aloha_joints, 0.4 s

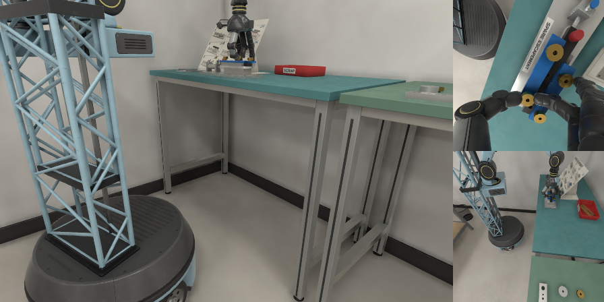R joints 0 27 -28 120 21 38 -47, 562 -223 928, 0 0 -100, 100 8 0, 18, tips 0 -23 157, 30 94 177, 0 18 159, -30 95 176. Torso joints 481. Base. Camera -510 -825 951, 80 49 -35, 53 -85 1
[0.006, 0.480, -0.493, 2.092, 0.362, 0.656, -0.828, 0.12, 0.000, -0.023, 0.157, 0.030, 0.094, 0.177, 0.000, 0.018, 0.159, -0.030, 0.095, 0.176, 0.481, 0.000, 0.000, 0.000]

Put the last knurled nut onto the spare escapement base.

[0.008, 0.482, -0.491, 2.092, 0.364, 0.654, -0.830, 0.02, 0.000, -0.017, 0.154, 0.030, 0.094, 0.177, 0.000, 0.007, 0.154, -0.030, 0.095, 0.176, 0.481, 0.000, 0.000, 0.000]
